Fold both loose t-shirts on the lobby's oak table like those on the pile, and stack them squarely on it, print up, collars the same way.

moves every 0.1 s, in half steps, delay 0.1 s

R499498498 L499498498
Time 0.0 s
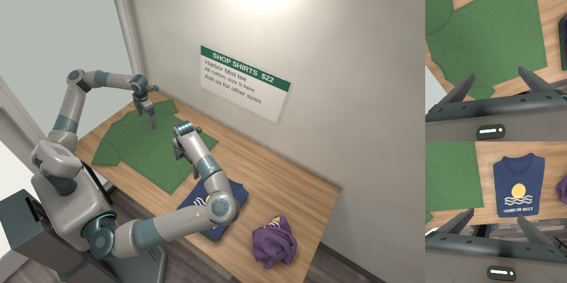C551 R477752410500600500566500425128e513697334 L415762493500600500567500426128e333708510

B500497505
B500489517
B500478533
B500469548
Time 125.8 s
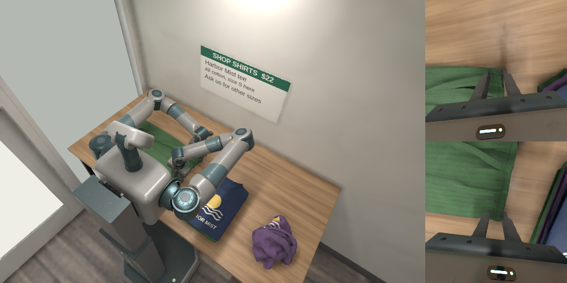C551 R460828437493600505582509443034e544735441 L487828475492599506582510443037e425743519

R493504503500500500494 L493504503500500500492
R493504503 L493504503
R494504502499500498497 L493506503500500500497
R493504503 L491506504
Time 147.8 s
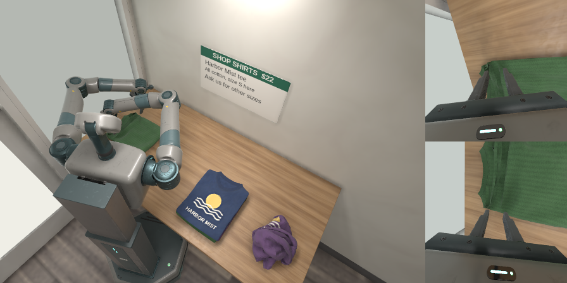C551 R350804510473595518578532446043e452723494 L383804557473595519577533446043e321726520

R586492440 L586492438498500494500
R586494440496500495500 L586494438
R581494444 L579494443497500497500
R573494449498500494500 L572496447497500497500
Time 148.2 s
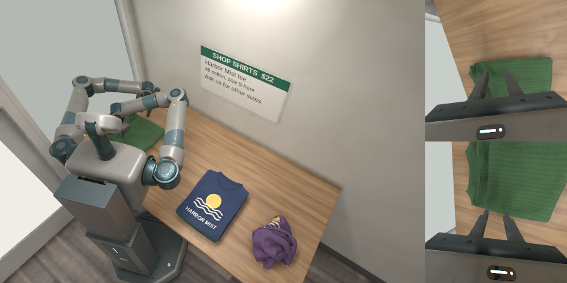C551 R364803501475595517578530446043e463719494 L397803548476595518578530446043e330725521

R559496458 L557496457497500497500
R544498469 L541496467
R526498479497500499500 L525496480
R513498489497500499500 L513498489
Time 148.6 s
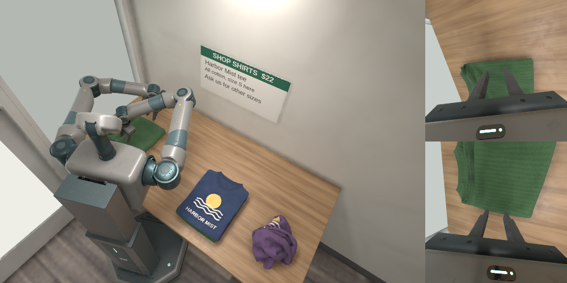C551 R374803494477596517579528445043e471717493 L407803541477596516579528445043e338726522

hold
hold
hold
R500498496500502500500
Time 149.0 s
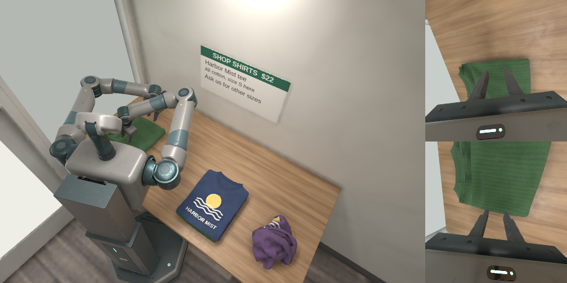C551 R376803493477596516579527445043e472717492 L408803540477596516579528445043e340726522

R502500495500504500500 L503498497
R504500494500510500500 L507498495497500499500
R505500496500514500500 L510500492496500500500
R506500493500520500500 L514500491494498500500
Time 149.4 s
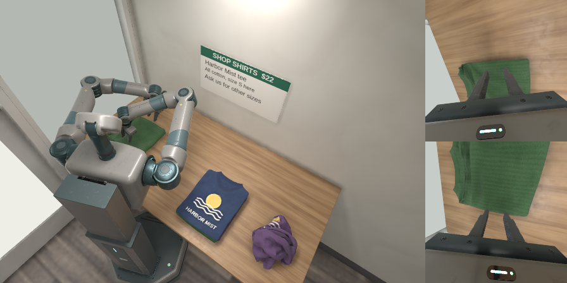C551 R376803493478596516578527443043e472717492 L408803540477596516579527445043e340726522

R508500493500526500500 L515500490492498501500
R510500492497530499500 L517500489492498501500
R510500492497534499500 L519502488491498499500
R511500489497538499500 L520504486489498500500
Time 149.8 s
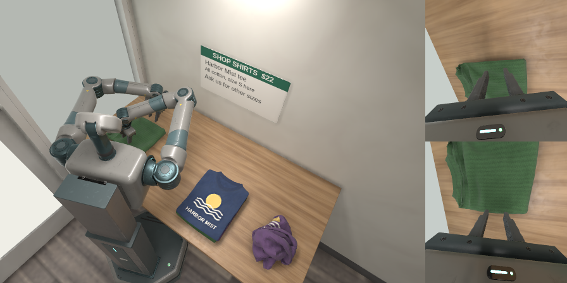C551 R377803492480596518570527434043e471717493 L411803539477597511579525444043e342727522

R511502489498542501500 L522504485489498500500
R513502489498544501500 L524504485489498500500
R515502488498546501500e487498500 L524504485489498500500
R515502488498548501500 L525504486489498500500
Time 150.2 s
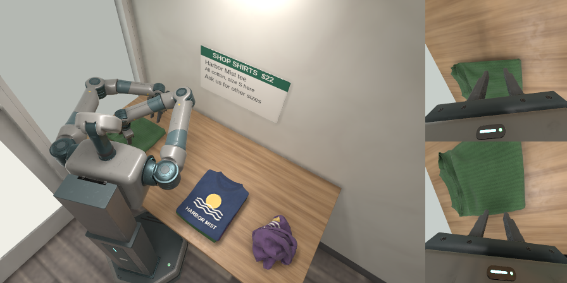C551 R378803491484597521554526420043e469717493 L414804537477597505580522444043e346728522

R515502488498550501500 L524504485489498500500
R513502489496550501500 L523504487491498499500
R515502488496550501500 L521504488491498499500
R513504489496550501500 L518504487
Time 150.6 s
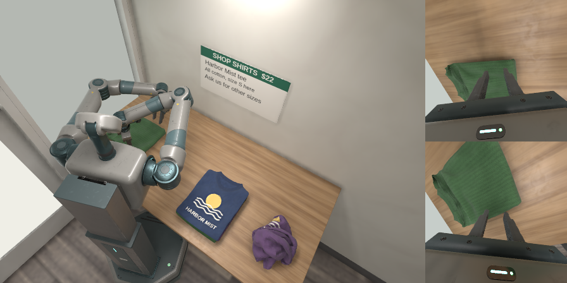C551 R381804490490597523530525408043e467717493 L418805535477597499581518444043e350730522

R515504488498548501500 L517504487494500500500
R513504489499548503500 L515504488
R513502489497546503500 L514504491
R511502489497544503500 L512504491
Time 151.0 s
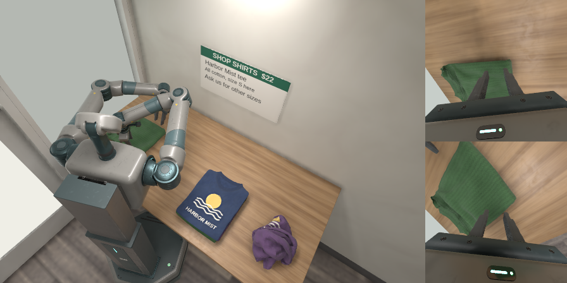C551 R383805488495597523504523403043e465718493 L420806534477597496581516443043e353731521

R513502489497544503500 L508504493
R513504489498544505500 L508504493
R513504489497546508500e511510500 L506504493
R513506489497546510500 L506506493
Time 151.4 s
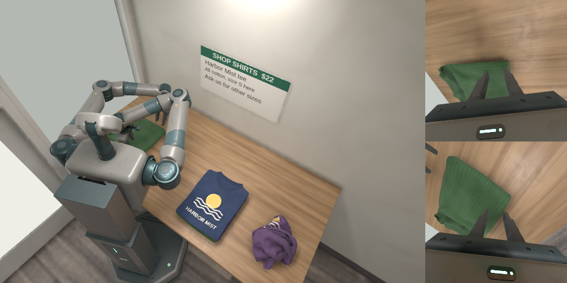C551 R384805487498597522482522404043e464720494 L422807533477597495581516443043e354732521

R514506491498546511500 L505506492
R515506490498546511500 L505506492
R515506490499548513500 L505506492
R514506491500548513500 L506508493
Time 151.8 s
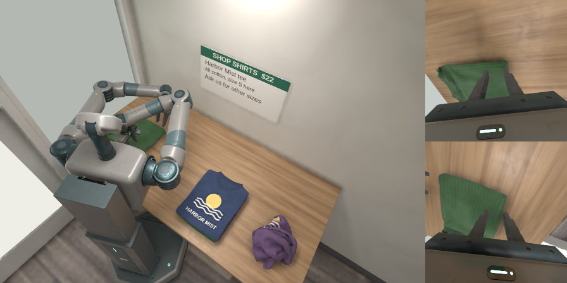C551 R386806486499598521457519412043e467722494 L423808532477597495581516443043e355733521

R514506491500548513500 L506508493
R514508491500548513500 L505508492
R514508491500548513500 L503508492
R512508491502546512500 L503510492
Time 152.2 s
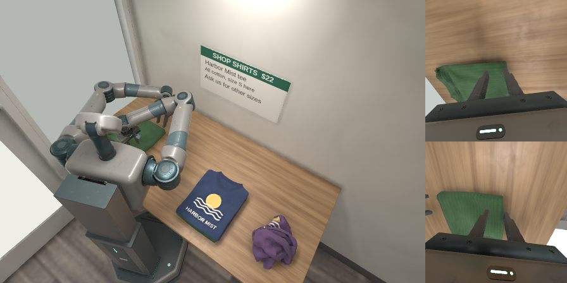C551 R389808485497598521434514426043e470725494 L424809531477597495581516443043e356734521

R510508492502544510500 L503510492
R508508493499544509500 L503510492
R508508493499544509500e508514499 L503508492
R509506495498544507500e506514500 L503508492
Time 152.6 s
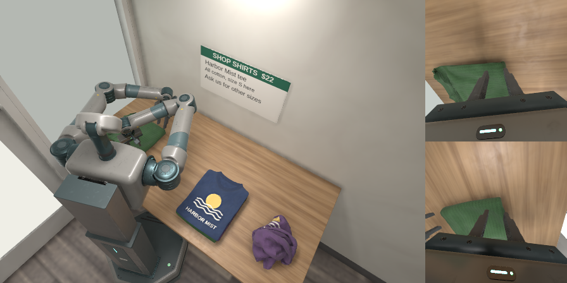C551 R391809484497597523415509448043e472729494 L424811530477597495581516443043e356735521

R507508495498542507500 L503508492
R507508495497544508500 L503508492
R507510495497544508500 L503508492
R507510495497546510500 L504508494
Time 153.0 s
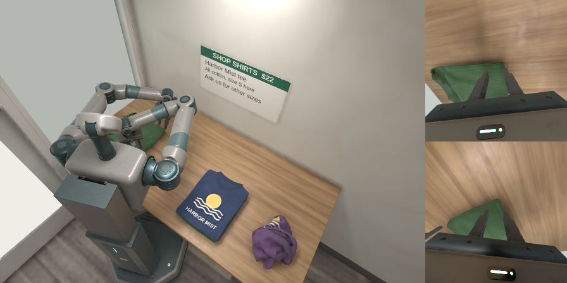C551 R392811483498598522405505470043e472732494 L425813529477597495581516443043e357736521

R505510496497548510500 L504508494
R505510496498548511500 L502508495
R505510496498548511500 L502508493
R505510496500548511500 L502508493
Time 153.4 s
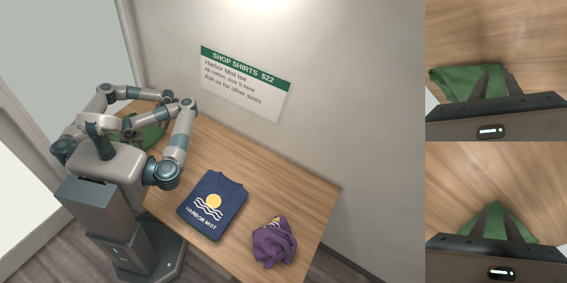C551 R393812483498598521400500492043e474737493 L425814529477597495581516443043e357737521

R505512496500548511500e509524496 L502506493
R505510496500546511500e507524495 L502506495
R505510496499544509500 L500504496
R503510497499540509500 L500504496
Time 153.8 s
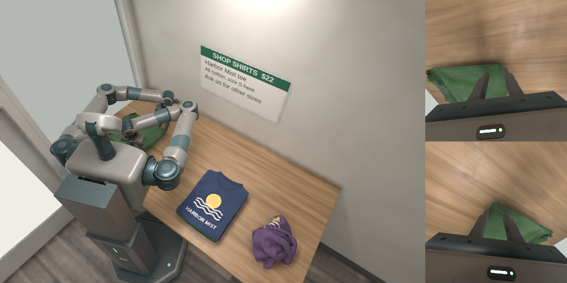C551 R393814482498598521402494519043e475741493 L426816528477597495581516443043e358737521

R503510497501538508500 L500504496
R504508499501536508500 L500504496
R503508497503532507500 L500504496
R504506499503526507500
